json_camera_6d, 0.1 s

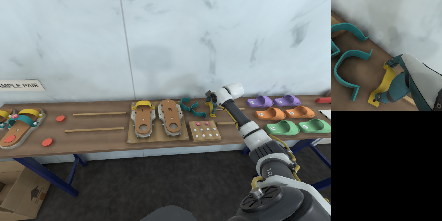R 272 -23 843, -4 71 71, -10 -71 70, 79, tips 15 2 125, 24 96 127, 6 95 125, -9 40 58, -21 40 53. Base. Head -30 40. Camera 583, 4 -71 -71
{"arm": {"position": [0.272, -0.023, 0.843], "rotation": [-0.994, 0.039, -0.098, -0.097, -0.705, 0.702], "gripper": 0.079, "thumb": [0.015, 0.002, 0.125], "index": [0.024, 0.096, 0.127], "middle": [0.006, 0.095, 0.125], "ring": [-0.009, 0.040, 0.058], "little": [-0.021, 0.040, 0.053]}, "base": [0.000, 0.000, 0.000], "head": [-0.518, 0.698]}

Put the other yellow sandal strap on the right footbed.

{"arm": {"position": [0.273, -0.034, 0.832], "rotation": [-0.994, 0.039, -0.099, -0.097, -0.705, 0.702], "gripper": 0.064, "thumb": [0.015, 0.015, 0.125], "index": [0.023, 0.092, 0.127], "middle": [0.006, 0.087, 0.125], "ring": [-0.009, 0.041, 0.057], "little": [-0.021, 0.041, 0.052]}, "base": [0.000, 0.000, -0.001], "head": [-0.515, 0.699]}
